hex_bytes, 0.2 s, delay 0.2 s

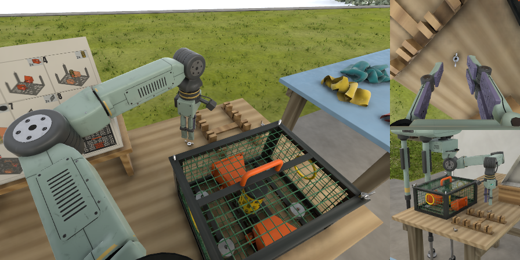R -17 466 486, 0 100 0, -32 0 -95, 43. Base. Head -24 44. Camera 550, 0 69 72, 100 0 0

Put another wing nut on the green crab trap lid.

800800800800800800A47800800800800800
